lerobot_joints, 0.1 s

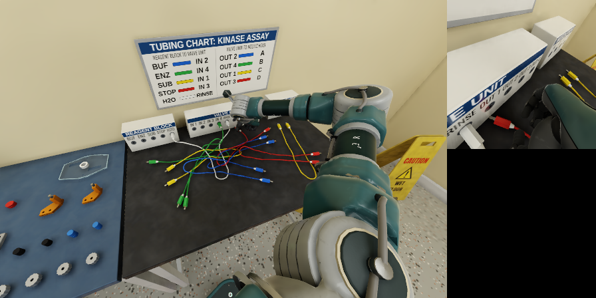R joints 104 76 -123 94 -127 71 -52, 524 -524 28, 31 6 -95, -3 -100 -7, 9, tips 17 30 106, 18 65 107, 7 43 74, -10 40 66, -21 39 60. Torso joints 660. Base. Head -41 46. Camera 113 -58 533, 53 -45 -72, -65 -76 0
{"j1.pos": 104.0, "j2.pos": 76.5, "j3.pos": -122.8, "j4.pos": 94.1, "j5.pos": -127.3, "j6.pos": 71.0, "j7.pos": -52.0, "grip.pos": 10, "thumb_x.pos": 17.5, "thumb_y.pos": 29.7, "thumb_z.pos": 106.4, "index_x.pos": 17.9, "index_y.pos": 64.6, "index_z.pos": 107.3, "middle_x.pos": 6.5, "middle_y.pos": 43.3, "middle_z.pos": 74.2, "ring_x.pos": -9.8, "ring_y.pos": 39.9, "ring_z.pos": 66.2, "little_x.pos": -21.0, "little_y.pos": 39.2, "little_z.pos": 59.8, "t1.pos": 660.4, "forward.pos": 0.0, "left.pos": 0.0, "turn_left.pos": 0.0, "pan.pos": -40.5, "tilt.pos": 46.1}

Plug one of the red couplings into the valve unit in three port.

{"j1.pos": 101.0, "j2.pos": 73.3, "j3.pos": -123.0, "j4.pos": 90.0, "j5.pos": -127.6, "j6.pos": 66.1, "j7.pos": -52.6, "grip.pos": 10, "thumb_x.pos": 16.9, "thumb_y.pos": 29.8, "thumb_z.pos": 105.8, "index_x.pos": 17.9, "index_y.pos": 64.5, "index_z.pos": 107.3, "middle_x.pos": 6.5, "middle_y.pos": 43.3, "middle_z.pos": 74.3, "ring_x.pos": -9.8, "ring_y.pos": 39.8, "ring_z.pos": 66.1, "little_x.pos": -20.8, "little_y.pos": 39.3, "little_z.pos": 60.0, "t1.pos": 660.4, "forward.pos": -0.1, "left.pos": 0.0, "turn_left.pos": 0.0, "pan.pos": -40.5, "tilt.pos": 46.1}
